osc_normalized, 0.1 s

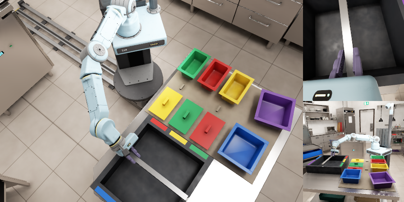R 865 -95 113, 63 46 -62, 65 -75 11, 21. Camera 1095 -10 1081, -45 4 -89, 20 98 -6

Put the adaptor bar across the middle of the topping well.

[0.003, -0.001, -0.019, 0.003, -0.013, -0.001, 0.99]
